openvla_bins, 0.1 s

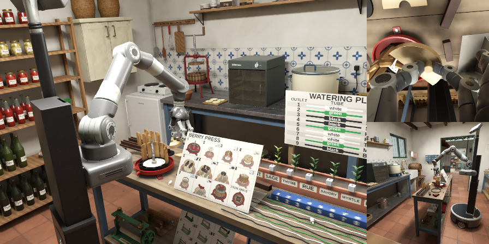R -33 84 1762, -5 98 19, 67 18 -72, 11, tips 0 -17 175, 30 95 176, 0 17 177, -30 95 176. Base. Camera 799, -8 -95 -30

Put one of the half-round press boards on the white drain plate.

109 125 125 129 141 132 0 128 128 128 128 128 128 128 128 128 128 128 128 128 128 128
